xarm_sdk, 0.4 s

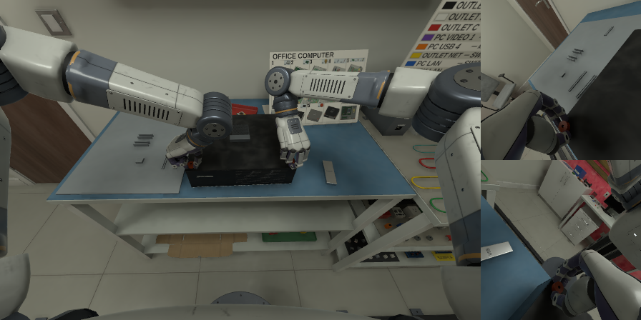R 490 -150 106, 0 -1 -100, -94 -33 0, 12, tips 15 32 123, 24 59 125, 6 60 125, -10 40 64, -21 39 57. L 471 153 105, 0 0 -100, -27 -96 0, 12, tips 15 -34 124, 24 -61 125, 6 -59 125, -10 -40 64, -22 -39 58. Base. Head 1 48. Camera 129 1 504, 67 1 -74, 1 -100 0
right.set_servo_cartesian([490.5, -150.1, 105.8, 179.8, -0.3, -70.9])
right.set_gripper_position(108)
right.move_thumb(15.0, 32.3, 123.3)
right.move_index(23.7, 59.0, 124.8)
right.move_middle(6.1, 59.8, 124.9)
right.move_ring(-10.0, 40.1, 63.7)
right.move_little(-20.9, 39.2, 57.2)
left.set_servo_cartesian([470.5, 152.6, 105.3, 179.9, 0.2, -15.4])
left.set_gripper_position(104)
left.move_thumb(15.3, -33.6, 124.2)
left.move_index(23.8, -61.4, 124.9)
left.move_middle(6.4, -59.3, 124.8)
left.move_ring(-9.8, -40.1, 64.1)
left.move_little(-21.6, -39.4, 57.8)
base.move(0.0, 0.0, 0.0)
head.move(0.8, 48.0)

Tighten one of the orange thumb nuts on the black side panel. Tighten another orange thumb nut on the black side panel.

right.set_servo_cartesian([490.0, -149.4, 105.7, 180.3, 0.1, -125.4])
right.set_gripper_position(0)
right.move_thumb(16.3, 41.7, 121.4)
right.move_index(22.6, 54.3, 123.8)
right.move_middle(6.2, 54.1, 123.0)
right.move_ring(-9.9, 40.0, 59.5)
right.move_little(-20.3, 39.2, 54.5)
left.set_servo_cartesian([470.8, 153.9, 105.1, 179.7, -0.3, -70.0])
left.set_gripper_position(0)
left.move_thumb(16.2, -47.3, 119.4)
left.move_index(22.9, -55.4, 123.0)
left.move_middle(5.7, -54.0, 122.0)
left.move_ring(-9.8, -40.1, 59.8)
left.move_little(-20.2, -40.3, 54.9)
base.move(0.0, 0.1, 0.0)
